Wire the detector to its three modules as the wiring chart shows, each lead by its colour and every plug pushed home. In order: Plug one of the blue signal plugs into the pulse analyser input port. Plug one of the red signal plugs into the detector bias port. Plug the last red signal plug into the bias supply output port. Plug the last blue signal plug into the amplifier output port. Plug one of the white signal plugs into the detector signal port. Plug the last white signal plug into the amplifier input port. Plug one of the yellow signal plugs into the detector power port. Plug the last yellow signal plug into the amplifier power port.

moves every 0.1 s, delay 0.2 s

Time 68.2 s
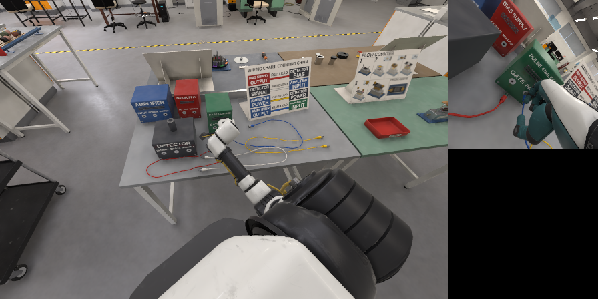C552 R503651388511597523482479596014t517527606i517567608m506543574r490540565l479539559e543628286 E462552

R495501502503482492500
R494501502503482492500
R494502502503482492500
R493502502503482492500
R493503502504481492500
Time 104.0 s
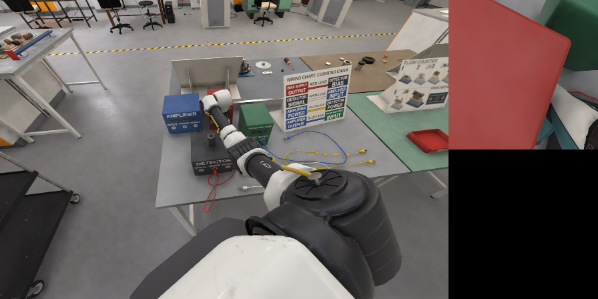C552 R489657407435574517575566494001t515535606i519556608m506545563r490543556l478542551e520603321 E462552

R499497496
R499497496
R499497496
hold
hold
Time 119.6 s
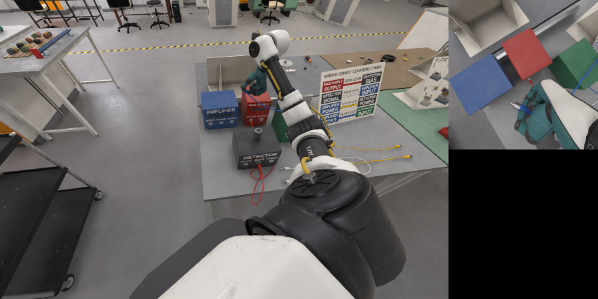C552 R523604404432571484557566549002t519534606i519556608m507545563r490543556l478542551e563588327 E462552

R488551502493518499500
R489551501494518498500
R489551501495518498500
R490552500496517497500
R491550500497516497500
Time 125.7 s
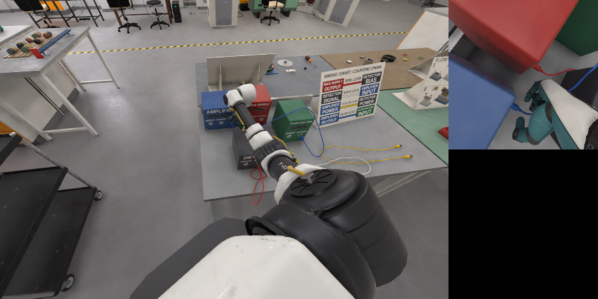C552 R515651407438579504578561514020t517522607i517571607m507543573r490540564l478539558e540605321 E462552

R499490494503484489500
R502489493504484489500
R505488493505484489500
R510488493507485490500
R515487493508485491500
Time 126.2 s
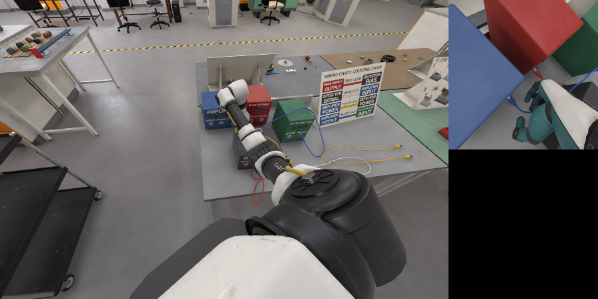C552 R515647404455589493582544538019t517523606i517571607m507543574r490540566l479539560e536606319 E462552

R524485492508484491500
R532483492509484492500
R542480492509484494500
R547480493509484496500
R547480496509484497500
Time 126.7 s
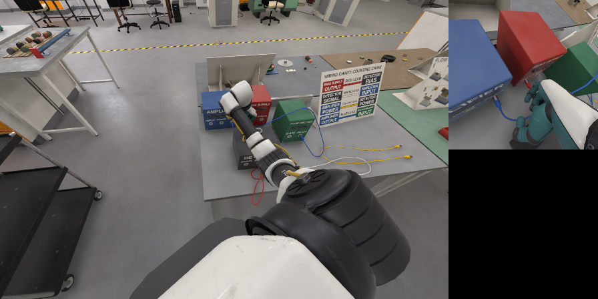C552 R525641401472596496573524564019t517523606i517571607m507543574r490540566l479539560e548611314 E462552

R541483498508484498500
R529487502507485500500
R517491504505487501500
R506495504
R501497502501497500500
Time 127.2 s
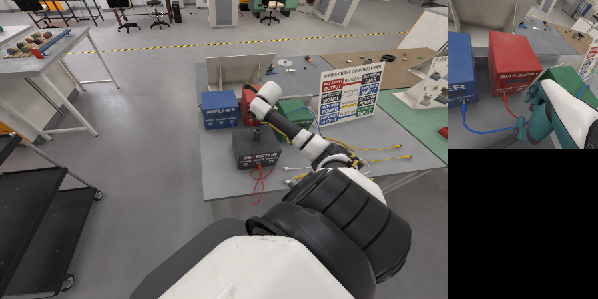C552 R545633401477597503554510584019t517523606i517571607m507543574r490540566l479539560e585594309 E462552

hold
hold
hold
hold
hold
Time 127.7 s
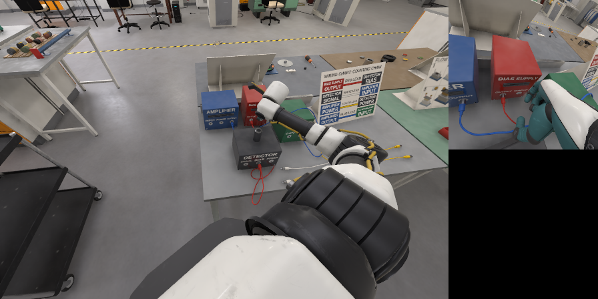C552 R547632402476597504548508587019t517523606i517571607m507543574r490540566l479539560e591587309 E462552

B496505495
B490514486
B482525476
B476533468
B472540462
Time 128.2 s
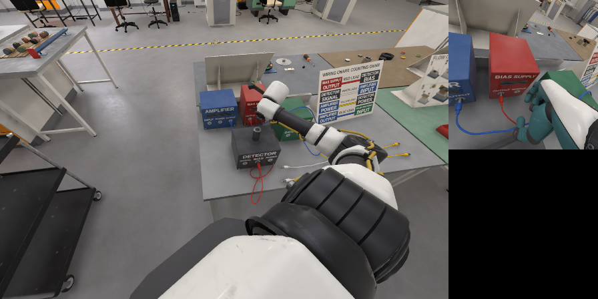C552 R547633401476597503548509587019t517523606i517571607m507543574r490540566l479539560e590587307 E462552

B469545457
B468546456
B469545457
B472541460
B476534466
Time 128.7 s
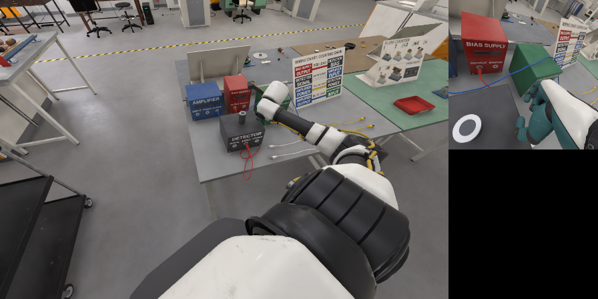C552 R547632402476597504548508587019t517523606i517571607m507543574r490540566l479539560e591587310 E462552

B482526474
B489516484
hold
hold
hold
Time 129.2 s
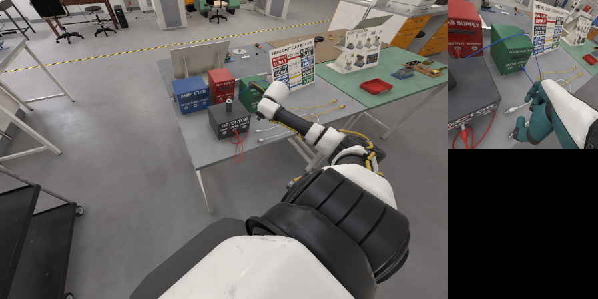C551 R548632404476597504548508587019t517523606i517571607m507543574r490540566l479539560e591588312 E462552

hold
hold
R498496499502495500500
R499499505503490501500
R498503510504486502500
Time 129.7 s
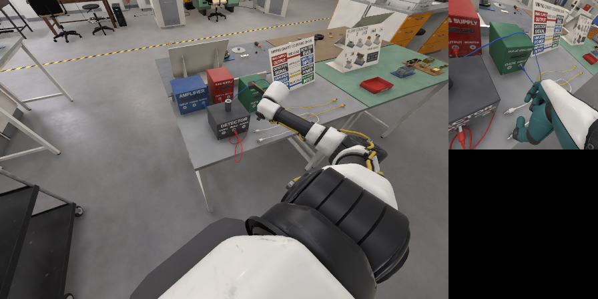C552 R547633402476597504548508587019t517523606i517571607m507543574r490540566l479539560e591587308 E462552

R494507512504483503500
R491511510503481504500
R490514506502480504500
R493516499502480504500
R497517494502481505500
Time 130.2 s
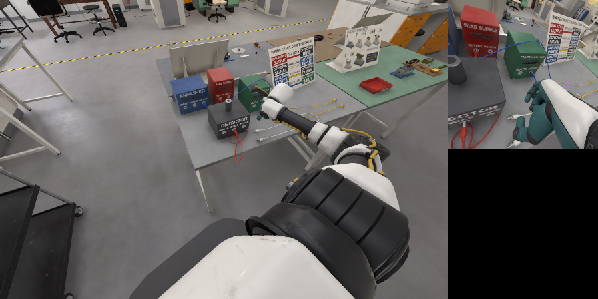C552 R545635407472596502525505597019t517523606i517571607m507543574r490540566l479539560e591586309 E462552

R503520489502481505500
R507521486501481505500
R509520483501483504500
R509518483501485504500
R509518483500487503500
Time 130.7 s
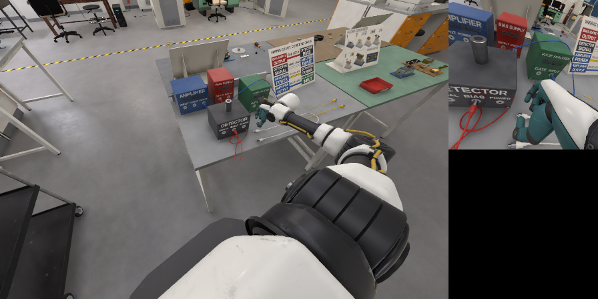C552 R545645404465593494491503600019t517523606i517571607m507543574r490540566l479539560e594584308 E462552

R509516485500488503500
R508516485500488502500
R508517485501489502500
R506517487501490502500
R504516490501492502500
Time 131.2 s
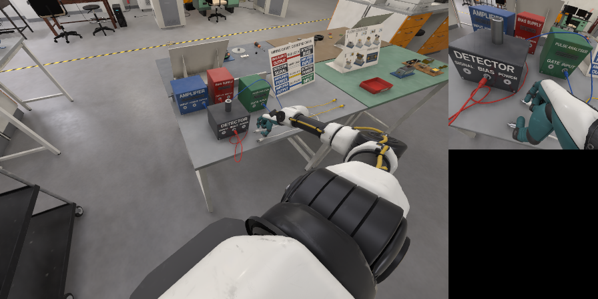C552 R549655396462591486469502595019t517523606i517571607m507543574r490540566l479539560e596581307 E462552

R501510494
hold
hold
hold
R499506499500499500500t500504500i500495500
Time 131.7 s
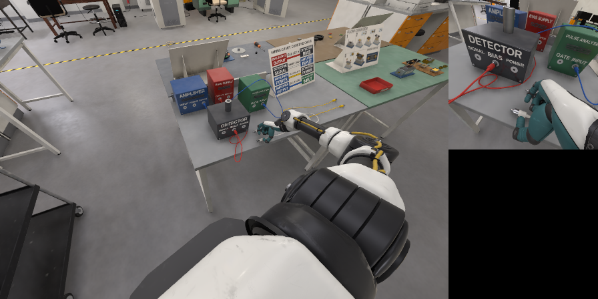C552 R551662392461591483459499591019t517523606i517571607m507543574r490540566l479539560e594585307 E462552

R498513498500498500500
R498517498t500504500i500495500
R498514499i500495500
R499508499t500502500i500495500
R499503498t501502500i501495500
R499499499t501503500i501495500
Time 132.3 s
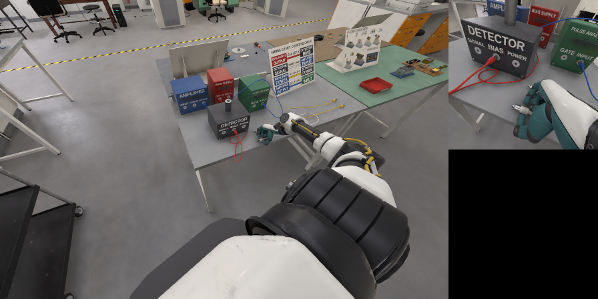C552 R551668392461590482457499591012t517528606i518565608m507543574r490540566l479539560e590592306 E462552

Rt500503500i500495500
Rt499504500i500495500
Rt500504500i501495500
Rt500500499i500499499
Rt501503498i501496497m500500498r500500498l500501498
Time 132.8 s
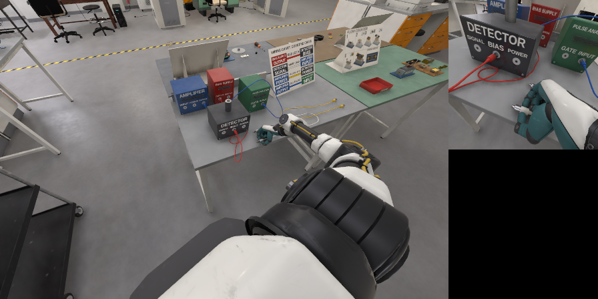C552 R551669392461591482457499591004t517532606i518557608m507543574r490540566l479539560e589593306 E462552

Rt501507496i501493495m500500497r500500497l501500497
Rt501508496i502492495m500500497r500500497l501501497
Rt500509496i502490495m500500497r500500497l501501497
Rm500500497r500500497
Rt500507497i501491496m500500497r500500497l500500498
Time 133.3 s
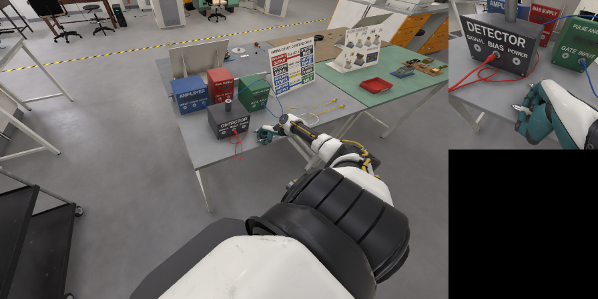C552 R551669392461591482457499591002t518534606i519557608m507544571r490540563l479539557e589593306 E462552

Rt500504498i501494497m500500497r500500497l500500498
R499496499m500500497l500500498
R498485501500501500500t500505497i502492496m500500497r500501498l500501498
R497470505500503500500m500500497r500501498l500501498
R495455510499506499500t500506497i501492495m500501498
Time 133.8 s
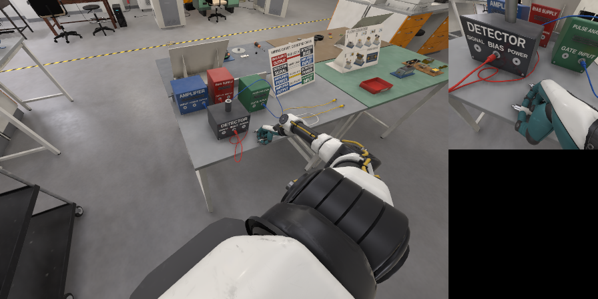C552 R551669392461591482457499591001t518534606i519557608m507544566r490540559l479540553e590592306 E462552

R492449514499508499500r500501499l500501499
R489448517499509499500t500507497i501491495m500501499
R488453517498510499500t500508496i502490494r499501499
R486457517498512499500r499501499
R485461516498513499500r500501499
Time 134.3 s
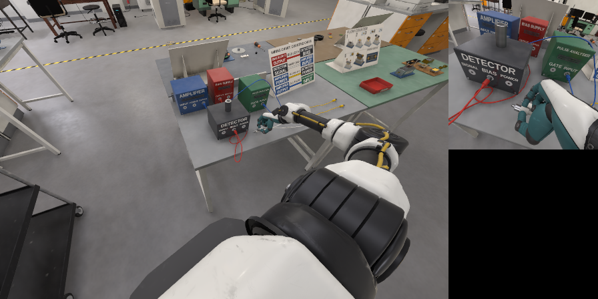C552 R549649398461591485467501594002t518534606i518557608m507545563r490542557l478542551e596577309 E462552

R482465514499514500500
R479469511499515500500
R475475507499517500500t500509495i502489493
R473480504499519500500t501510495i503488493
R471487499499520500500t501511494i503487492
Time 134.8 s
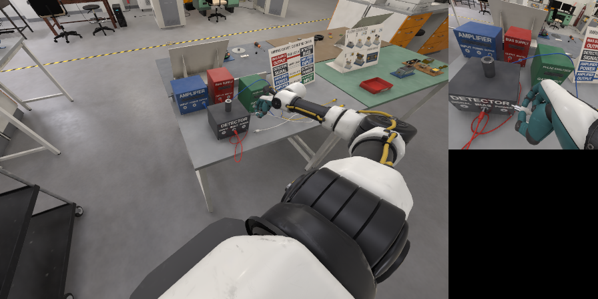C552 R541632406459591491488504599002t518534606i518556608m507545563r490543556l478542551e596573312 E462552

R470492494499521500500t501513493i503486490
R471494488500521500500t501514492i504485489
R473495485500521499500
R477496481500520499500
R478497479500521500500
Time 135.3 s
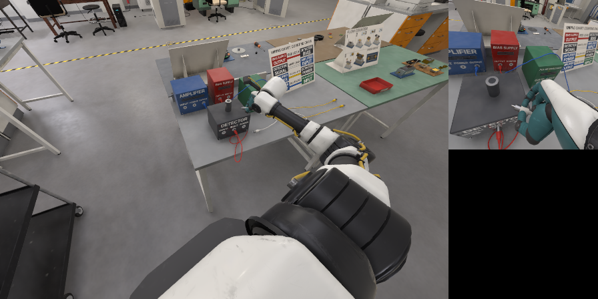C552 R527625405458591504522506597002t518534606i519556608m507545563r490543556l478542551e586592311 E462552

R482501476501521500500
R483506474501521499500
R485515473501520499500
R485522472501520499500
R486532471501520498500
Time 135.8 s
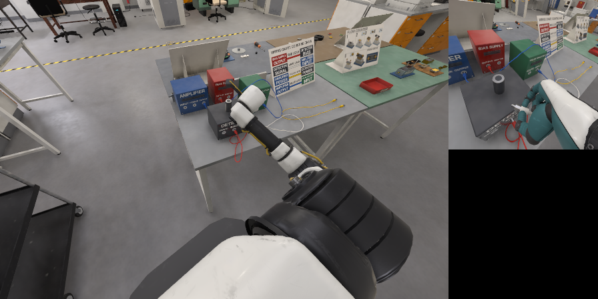C552 R518626396463591520555505583002t518534606i518556608m507545563r490543556l478542551e567612305 E462552

R486539471501521498500
R487546473501521498500
R487549477502520498500
R487543487502518498500t500512494i503486491
R487535495501515499500t500507497i502490494
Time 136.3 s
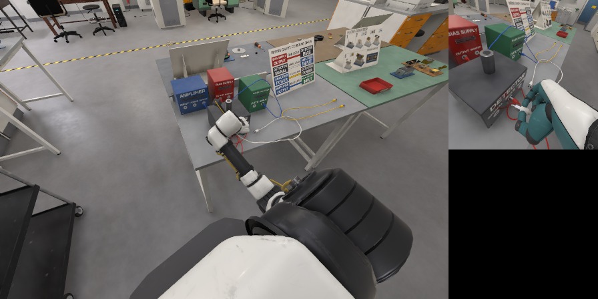C552 R513642383474591533581502559002t518534606i518556608m507545563r490543556l478542551e543628288 E462552

R491519501501509499500t500505498i502492495
R496507501
Rt500505497
hold
hold
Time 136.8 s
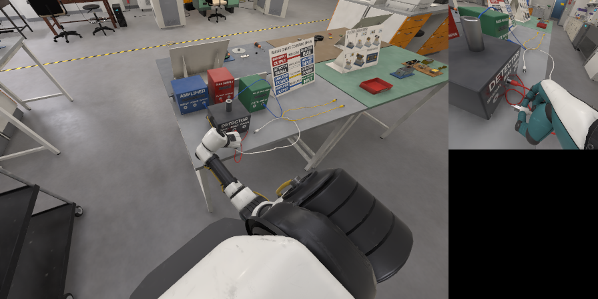C552 R509657380483591539591499541002t518534606i519556608m507545563r490543556l478542551e531630282 E462552

hold
R496498508497502499500
R492498517495503499500t500506497i501491494
R491497520t500507496i501490493
R493499514499501499500
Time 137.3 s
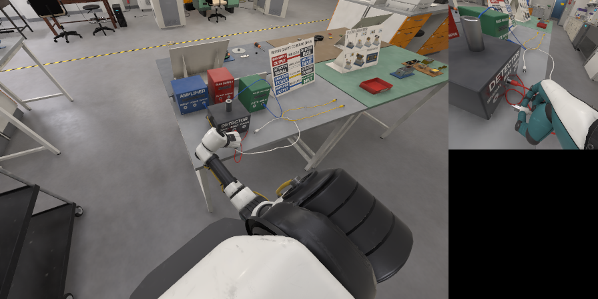C552 R508657381484591538592499540002t518534606i519557608m507545563r490543556l478542551e530629283 E462552

R496499509i502490494
R497498506
R497497504
R497498504
R497498504
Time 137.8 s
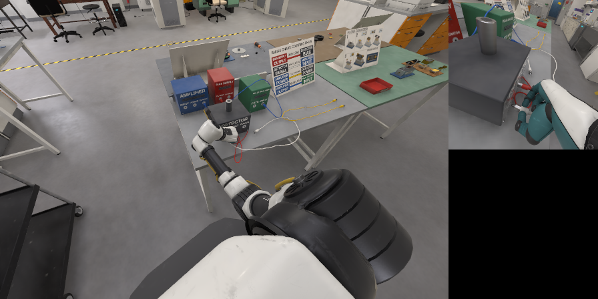C552 R505657388486592536592499538002t518534606i518556608m507545563r490543556l478542551e525626290 E462552

R497498504
Rt501509496i503488493
R497497503t502511495i503487491
Rt502512494i503485490
Rt503514493i504484489
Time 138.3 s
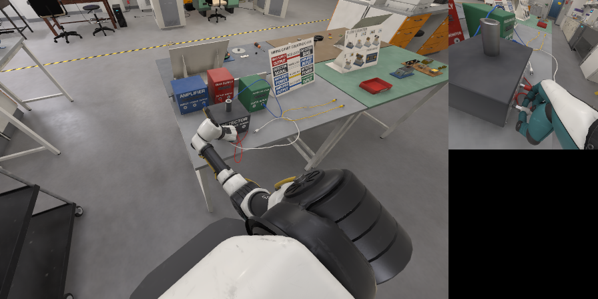C552 R504657390486592536593499538002t517534606i518557608m507545563r490543556l478542551e523625292 E462552

Rt503516492i504482487
hold
hold
hold
hold
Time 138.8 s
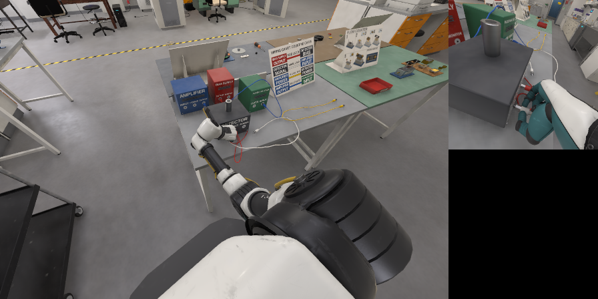C552 R504657390486592536593499538002t518534606i518557608m507545563r490543556l478542551e523625292 E462552

R498499502
R499501504
R499501505
R498499506
R497498506
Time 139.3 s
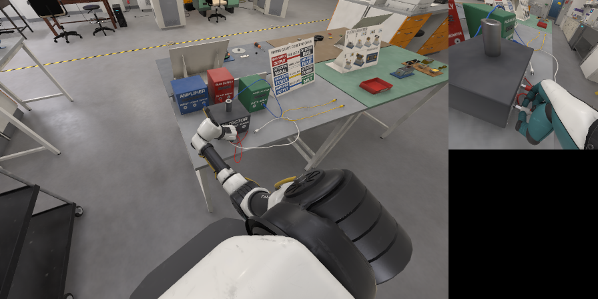C552 R504657391486592536593499538002t517534606i518557608m507545563r490543556l478542551e523625293 E462552

R496498506
R496498506
hold
hold
hold
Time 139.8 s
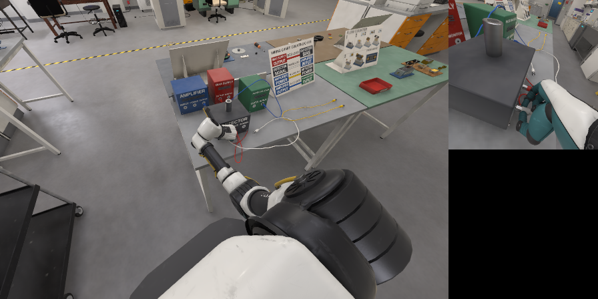C552 R504657392486592536593499538001t516534606i518556608m507545563r490543556l478542551e523624294 E462552

R499498499
R501498496
R501498494
R501498494t502511494i503486490
R501498495t502512494
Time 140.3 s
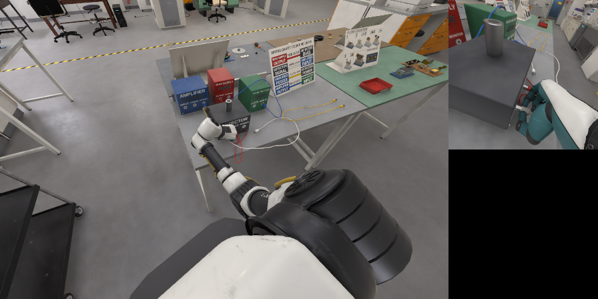C552 R504657392486592536592500538002t517534606i519556608m507545563r490543556l478542551e523624293 E462552

Rt502514492i504484488
Rt501516491i504483487
hold
hold
R501499497t500508496i502491494
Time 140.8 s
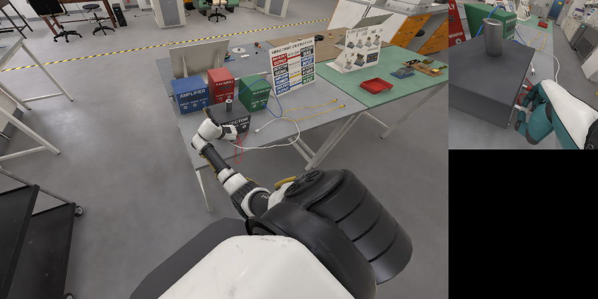C552 R505657391486592536592500538002t519534607i518556608m507545563r490543556l478542551e524625292 E462552

R501499498t501500500i500499500
R501498497t500498500i500502500
R501497497t500495502i499504500
Rt498490499i498512499m500499503r500499502l500499501
R501495498t498490498i498514499m500499507r500497503l500500503
